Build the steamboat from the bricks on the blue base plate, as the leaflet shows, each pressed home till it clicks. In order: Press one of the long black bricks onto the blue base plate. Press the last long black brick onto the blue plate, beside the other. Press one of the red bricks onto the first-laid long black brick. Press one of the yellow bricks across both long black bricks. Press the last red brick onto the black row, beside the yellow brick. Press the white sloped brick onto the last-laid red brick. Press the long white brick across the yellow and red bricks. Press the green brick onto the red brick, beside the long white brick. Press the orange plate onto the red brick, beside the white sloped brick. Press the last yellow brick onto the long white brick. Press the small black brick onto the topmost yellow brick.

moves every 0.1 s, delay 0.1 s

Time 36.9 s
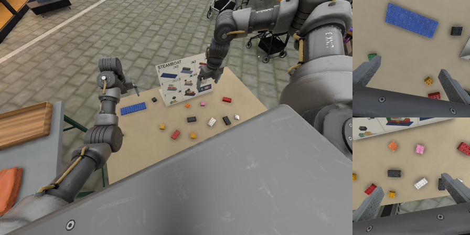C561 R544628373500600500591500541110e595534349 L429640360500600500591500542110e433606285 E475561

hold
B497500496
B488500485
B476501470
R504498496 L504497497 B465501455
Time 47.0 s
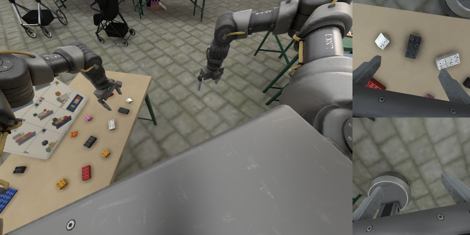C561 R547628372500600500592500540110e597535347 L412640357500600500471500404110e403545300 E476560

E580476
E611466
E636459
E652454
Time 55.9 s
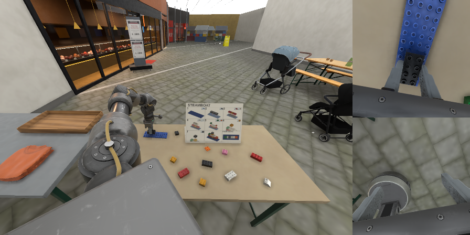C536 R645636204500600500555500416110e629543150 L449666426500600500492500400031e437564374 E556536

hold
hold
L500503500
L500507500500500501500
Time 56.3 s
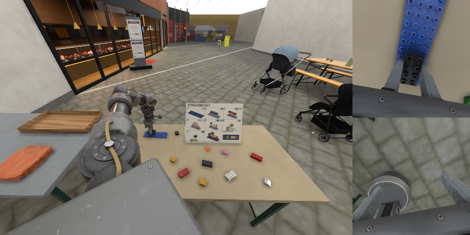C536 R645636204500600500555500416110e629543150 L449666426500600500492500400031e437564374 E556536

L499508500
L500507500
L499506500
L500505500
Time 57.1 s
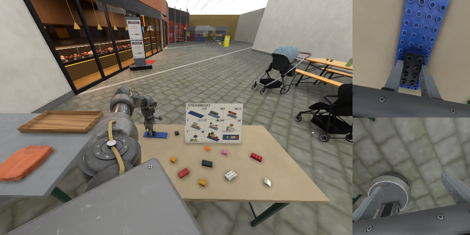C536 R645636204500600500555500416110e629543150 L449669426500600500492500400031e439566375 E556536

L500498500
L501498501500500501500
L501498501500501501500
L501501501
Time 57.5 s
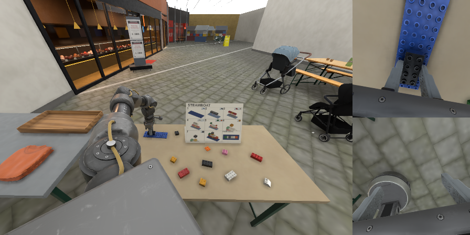C536 R645636204500600500555500416110e629543150 L449669426498600500492500400031e439566374 E556536

L500504500
hold
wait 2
L500505500
L500508500501500499500
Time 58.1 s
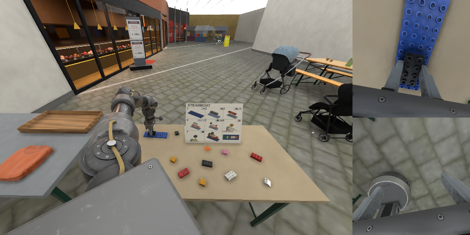C536 R645636204500600500555500416110e629543150 L450669426498600500491499400031e440566375 E556536

L500511500
L500513500
L500513500
hold
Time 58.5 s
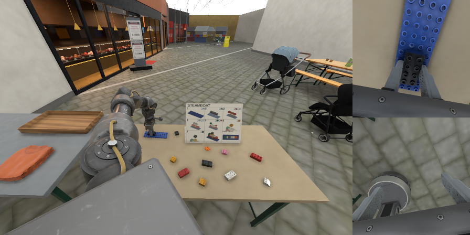C536 R645637204500600500555500416110e629543151 L449670427499600501491501400031e439567376 E556536

hold
L500505500
L500501500499500500510
L500500500
hold
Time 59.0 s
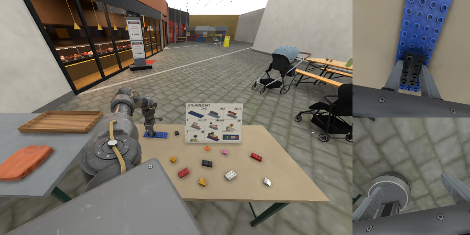C536 R645636204500600500555500416110e629543150 L450670426499600501491501400040e439566374 E556536

hold
L500496499500500500511
L500488499
L502479498
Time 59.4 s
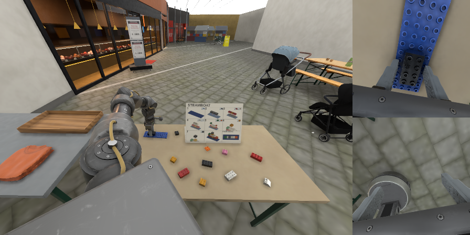C536 R645636204500600500555500416110e629543150 L449670426499600500491500400052e438566374 E556536

L514473490500501500500
L528472480500502500500
L542478471500502500500
L548487467500502500500
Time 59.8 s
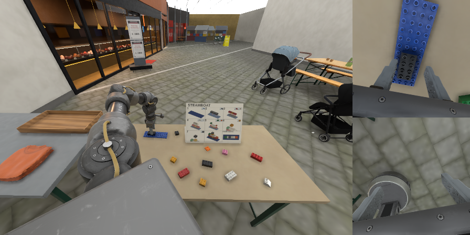C536 R645636204500600500555500416110e629543150 L457660421499600501490501401052e433561372 E556536

L550494466499502500500
L551497466499503500500
L551498465499503500500e518496508
L551499465500503500500
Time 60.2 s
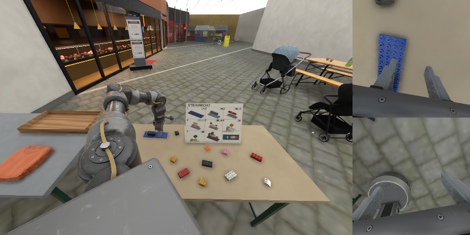C536 R645636204500600500555500416110e629543150 L476657408499600501487501401052e436560373 E556536

L552499465
L551499464499502500500
L550499465499502500500
L551499465499503499500
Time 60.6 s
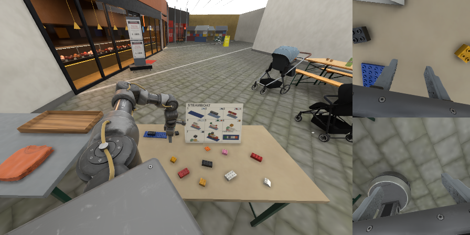C536 R645636204500600500555500416110e629543150 L495657395499600501484500401052e447560377 E556536

L551500465500503499500e541498507
L552499465500503499500
L552498465500503500500
L551499465
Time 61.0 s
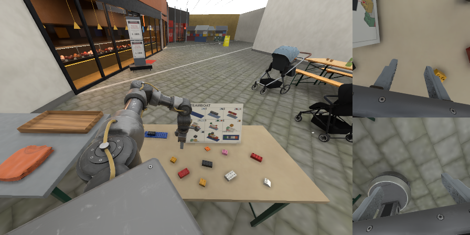C536 R645637204500600500555500416110e629543150 L515657381500600501480501402052e464560379 E556536

L551500465499502500500
L550501465499502499500
L550504466499503499500e552504493
L547507468500503500500e552504489
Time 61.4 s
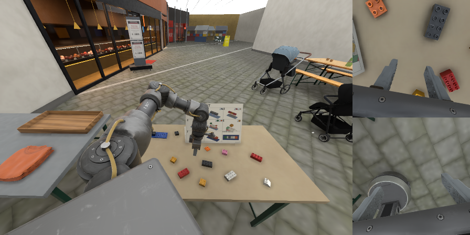C536 R645637204500600500555500416110e629543150 L535657367500600500477500403052e484562377 E556536

L537510475e544508489
L526512482e530509491
L511512491e515508495
L504504497500501499500
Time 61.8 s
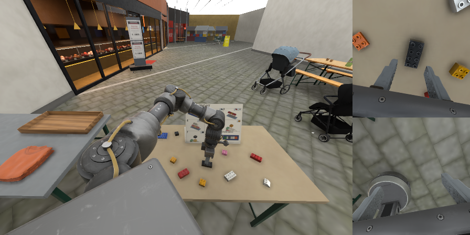C536 R645637204500600500555500416110e629543150 L548661359499600500475500403052e497565374 E556536

L500500500
hold
hold
L501506500
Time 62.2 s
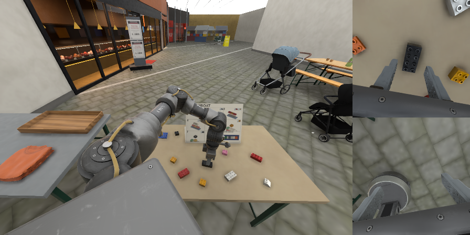C536 R645637204500600500555500416110e629543150 L548662358500600500474500403052e497565374 E556536

L501512500
L501519500500499500500
L501522500
L501520499
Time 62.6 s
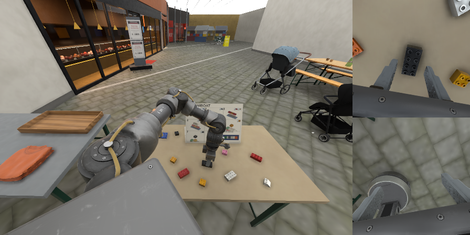C536 R645637204500600500555500416110e629543150 L549667358500600500475500403052e499569373 E556536

L500515499
L500508500
hold
hold
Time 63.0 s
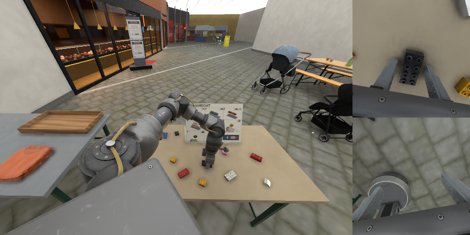C536 R645637204500600500555500416110e629543150 L549672358500600500475500403052e499572373 E556536

L500500500500500500470
hold
hold
hold
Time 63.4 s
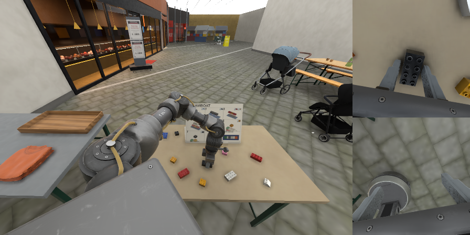C536 R645637204500600500555500416110e629543150 L549672358500600500475500403031e499572372 E556536

L499498500
L498489501
L496479503
L484473513500499500500
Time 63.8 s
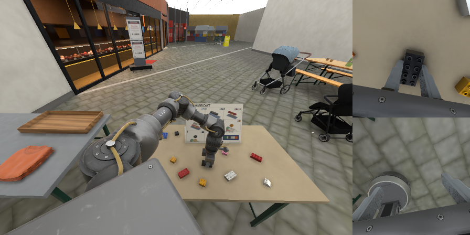C536 R645637204500600500555500416110e629543150 L548670358500600500475500403031e498569373 E556536

L470473523500498500500
L458480532499497500500e454483513
L454486536499497500500e451486511
L452492538500497500500e450490507
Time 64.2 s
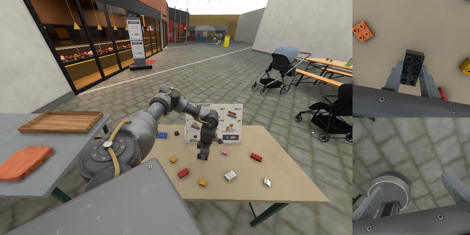C536 R645637204500600500555500416110e629544150 L537661368500600500478500402031e482563378 E556536

L453495537500497500500
L453496538
L451499538500498501500
L452498538501497500500
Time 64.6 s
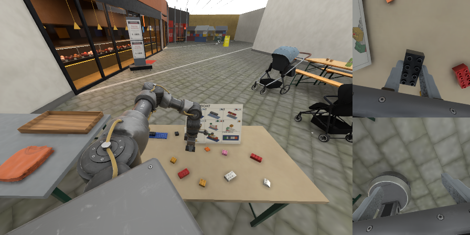C536 R645638204500600500555500416110e629544151 L519660382500600500481500402031e463562379 E556536

L453498538501497500500
L453498538500497500500
L452497538500497500500
L453497537
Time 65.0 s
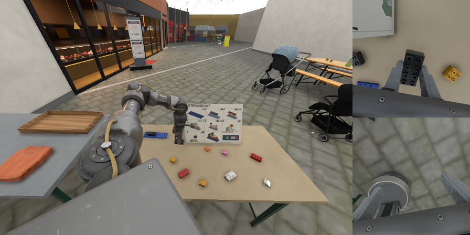C536 R645637204500600500555500416110e629544150 L500659397500600499485499401031e449561377 E556536

L453498537501498500500
L453499538500497501500
L452500538500497501500
L453502537500497500500
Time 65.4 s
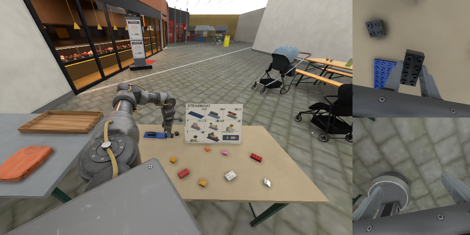C536 R645637204500600500555500416110e629544150 L482658412500600499488499401031e442561376 E556536

L455505535501497500500
L467510526
L479513516e507503503
L491510507
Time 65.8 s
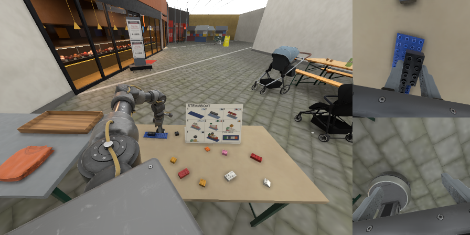C536 R645637204500600500555500416110e630544150 L467661423500600500491500400031e442563375 E556536

hold
L501500500
hold
L500500500
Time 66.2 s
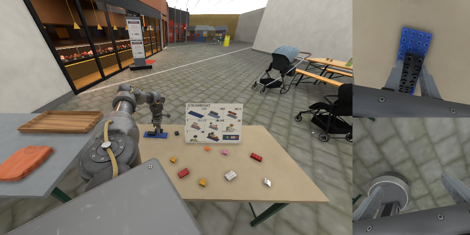C536 R645637204500600500555500416110e629543150 L465662425500600500491500400031e443562376 E556536

L501502500
L502505500
L502510500
L501515500
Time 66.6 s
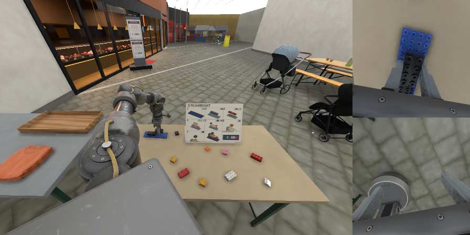C536 R645637204500600500555500416110e629543150 L466663425500600500491500400031e444563376 E556536

L500516500
L499513500
L499509500
L499507500
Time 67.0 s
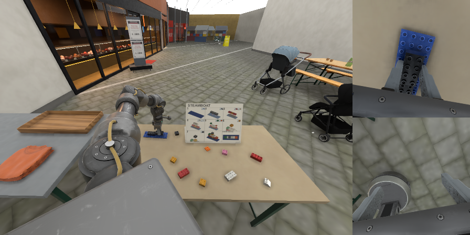C536 R645637204500600500555500416110e629543150 L466669425500600500491500400031e446566376 E556536

L499505500
hold
L500502500
hold
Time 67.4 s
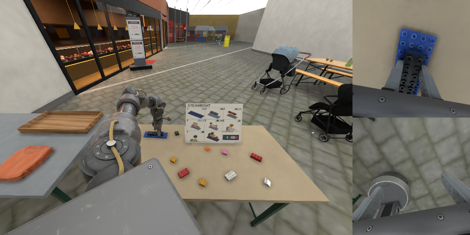C536 R645637204500600500555500416110e629543151 L466670425500600500491500400031e446567377 E556536

hold
L500505500
L500509500
L500511500
L500513500
L500512500
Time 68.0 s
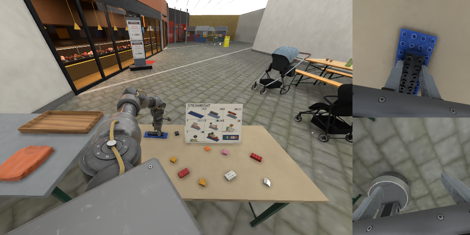C536 R645637204500600500555500416110e629543151 L466671426500600501491501400031e447567377 E556536

hold
hold
hold
L500506500
L499501500499500500510
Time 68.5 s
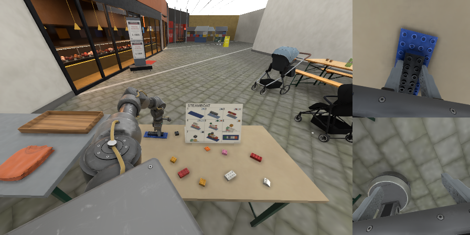C536 R645637204500600500555500416110e629543151 L466671426500600501491501400031e447567377 E556536

L500500500499500500509
hold
hold
L499497499500500500512
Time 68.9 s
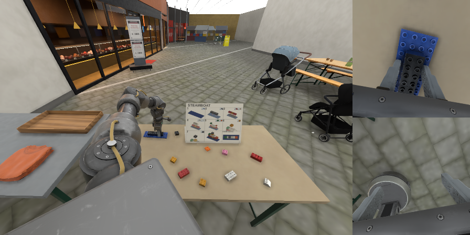C536 R645636204500600500555500416110e629543150 L466671425500600500491500400040e447567376 E556536

L499489499
L501479498500499500500
L508472486500496500500
L517471472500493500500
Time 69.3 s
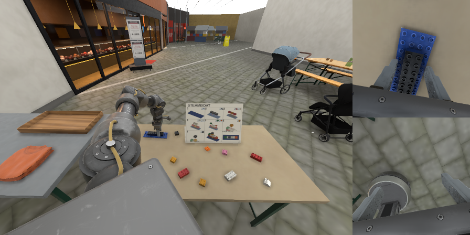C536 R645637204500600500555500416110e629543150 L466666424500600500492500400052e442563375 E556536

L524478458500491500500
L528486452500490500500
L530493448499489500500
L530497448499489500500
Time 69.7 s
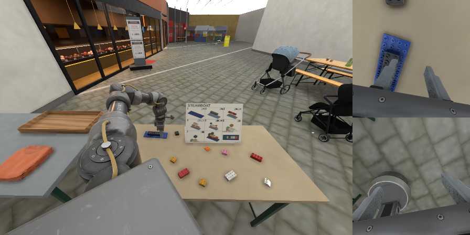C536 R645637204500600500555500416110e629543151 L475658409500600501504501400052e434561373 E556536

L531499447499488500500
L530499447499488500500e507497504
L530499447499489500500
L531498448499489500500
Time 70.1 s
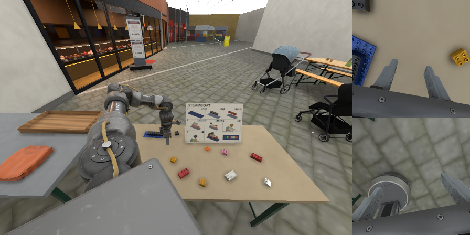C536 R645637204500600500555500416110e629543150 L487657388500600500520501402052e436560374 E556536

L531499447499489500500
L531500447499489500500
L530500447500489500500
L530501448500489500500e543504509
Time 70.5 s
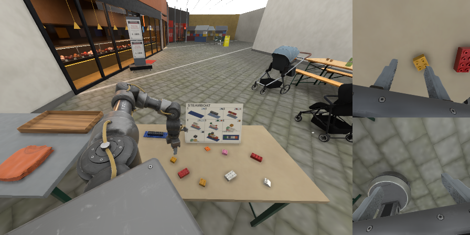C536 R645637204500600500555500416110e629543150 L499657368500600500534500406052e447561377 E556536

L530504448500489500500e550504508
L528507452499489500500e552507505
L522510461499491499500e544510501
L514513474499493499500e531510499
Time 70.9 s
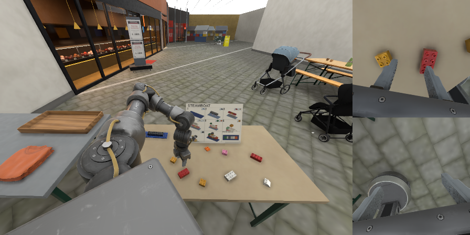C536 R645637204500600500555500416110e629544150 L509659349499600500547501412052e466564379 E556536

L507509488e516507498
hold
L500501499
L500500500500500500500
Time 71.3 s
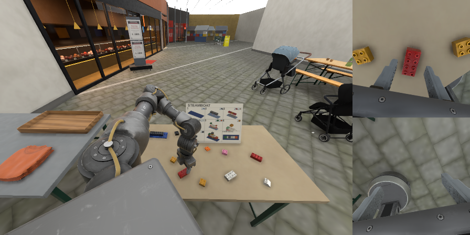C536 R645636204500600500555500416110e629543150 L512662344500600500551500414052e470566379 E556536

hold
hold
L500506500
L500512500
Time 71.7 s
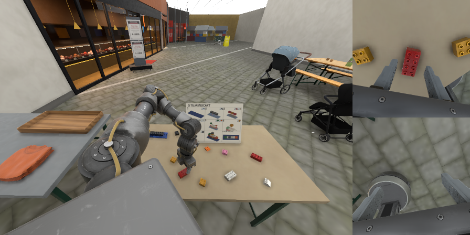C536 R645637204500600500555500416110e629543150 L512662344500600500551500414052e470566379 E556536

L500520499500499500500
L500523500
L500521500
L500516500
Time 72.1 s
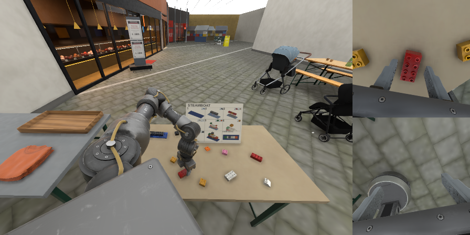C536 R645637204500600500555500416110e629543150 L512669344500600500552500414052e471571378 E556536

hold
L500503500
hold
L500500500500500500470
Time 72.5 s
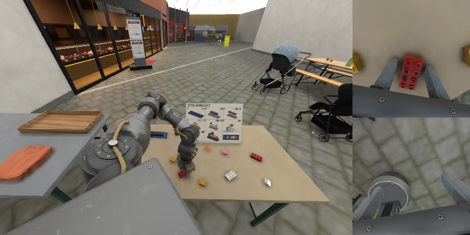C536 R645637204500600500555500416110e629543150 L512672344500600500552500414052e472572378 E556536

hold
hold
hold
hold
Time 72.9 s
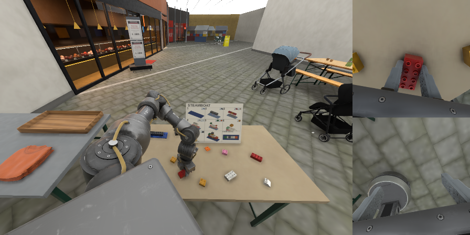C536 R645637204500600500555500416110e629543150 L512672344500600500552500414031e472572378 E556536

hold
L500495500
L499485501500501500500
L493476509500503500500
L482472522500506500500
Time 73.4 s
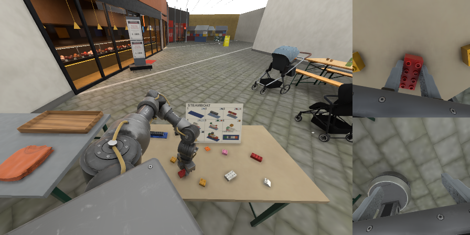C536 R645637204500600500555500416110e629543150 L512669344500600500551500414031e469569378 E556536

L471476535500509500500
L465482543500510500500
L463489547500510500500
L463493546500509501500
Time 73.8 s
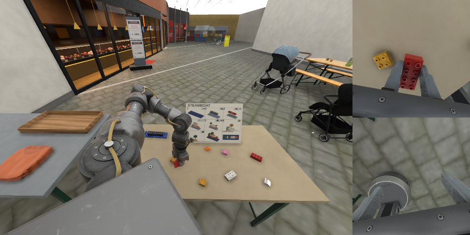C536 R645636204500600500555500416110e629543150 L502660358500600500541500409031e448563377 E556536

L463496546500510501500
L463497546501510500500
L463497547501510500500
L462497547500510500500
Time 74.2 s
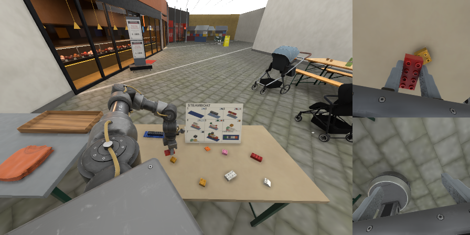C536 R645637204500600500555500416110e629543150 L487659376500600500529500404031e432561372 E556536

L463497548500510500500
L463498547501510500500
L463498547501510500500
L463498546501510501500
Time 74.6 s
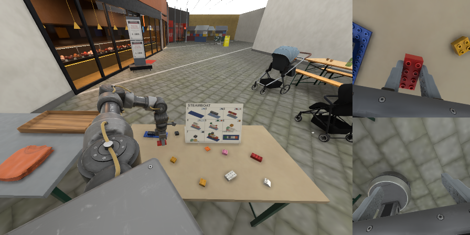C536 R645637204500600500555500416110e629543150 L473658394500600499516499401031e425561369 E556536

L463498547501510501500
L463499547501510500500
L463500547500510500500
L464502546500510500500e518501508
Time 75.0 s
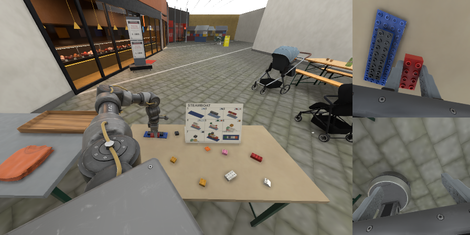C536 R645637204500600500555500416110e629543150 L459657412500600500503500400031e426561370 E556536

L470507538501509501500e523501511
L480511528501507501500e523504508
L490512515501504501500
L496508506
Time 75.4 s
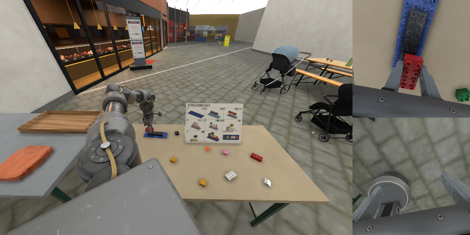C536 R645636204500600500555500416110e629543150 L448660426500600499492499400031e434562373 E556536

hold
L500500499
hold
hold
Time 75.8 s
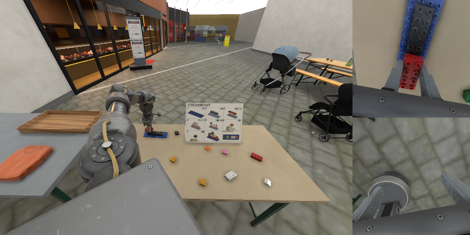C536 R645636204500600500555500416110e629543150 L448661427500600500491500400031e435562373 E556536

hold
L501503500
L501506500500500499500
L501508500
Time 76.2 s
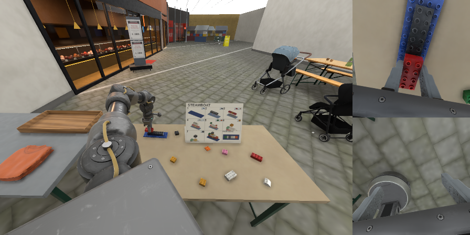C536 R645636204500600500555500416110e629543150 L448662427500600500491500400031e435563373 E556536

L500507501
L500507500
L500505500
L500503500
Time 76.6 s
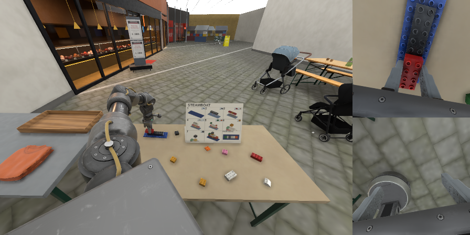C536 R645636204500600500555500416110e629543150 L448665427500600500491500400031e436564374 E556536

L500502500
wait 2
L500505500
L500508500501500501500
L500511500
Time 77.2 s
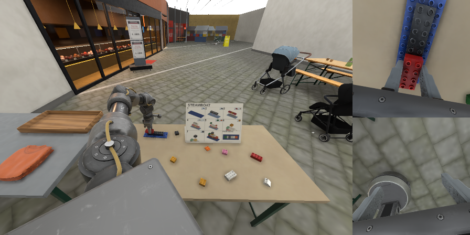C536 R645636204500600500555500416110e629543151 L448665427500600500491500400031e436564374 E556536

L500513500
L500511500
hold
hold
